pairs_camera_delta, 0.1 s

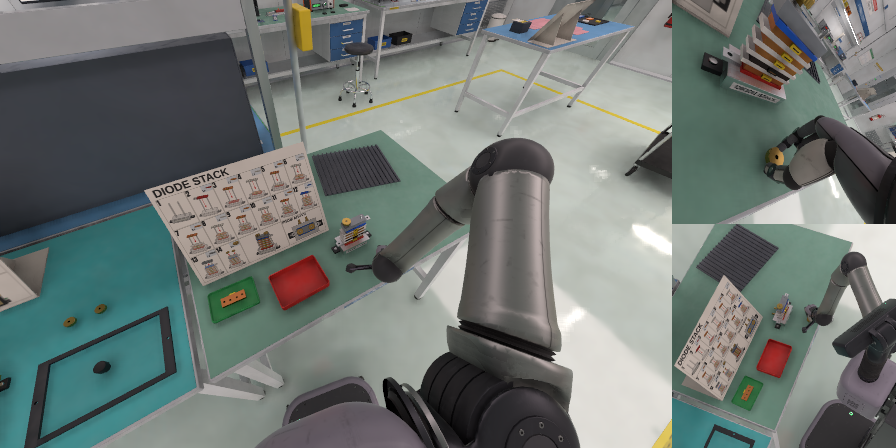R 130 128 734, 0 62 79, 27 -76 59, 11, tips 13 22 104, 13 54 105, 5 37 52, -9 37 47. Base. Head -18 52. Camera 672, 0 -61 -79

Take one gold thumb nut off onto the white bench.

position x=+0 y=+0 z=+0 grip=-1 thumb thumb_x=+0 thumb_y=-1 thumb_z=+0 index index_x=+0 index_y=+1 index_z=+0 middle middle_x=+0 middle_y=+0 middle_z=+0 ring ring_x=+0 ring_y=+0 ring_z=+0 | base forward=+0 left=+0 turn_left=+0.0 | head pan=+0.0 tilt=-0.2
